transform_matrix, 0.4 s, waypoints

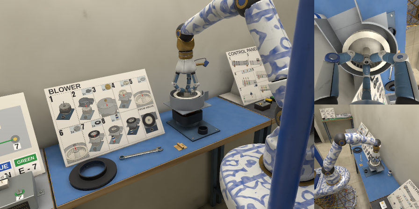R 539 94 984, -1 0 -100, -79 61 1, 18, tips 0 -17 132, 14 9 133, -15 8 133. Base. Camera -359 518 1351, 88 -28 -39, -33 -94 -7
matrix: -0.609 -0.793 -0.013 0.539 -0.793 0.609 -0.003 0.094 0.010 0.008 -1.000 0.984; gripper: 0.018; thumb: 0.000 -0.017 0.132; index: 0.014 0.009 0.133; middle: -0.015 0.008 0.133
base: 0.000 0.000 0.000

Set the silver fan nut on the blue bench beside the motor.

matrix: -0.609 -0.793 -0.013 0.540 -0.793 0.609 -0.003 0.094 0.010 0.008 -1.000 0.984; gripper: 0.000; thumb: 0.000 -0.013 0.132; index: 0.011 0.007 0.132; middle: -0.011 0.006 0.132
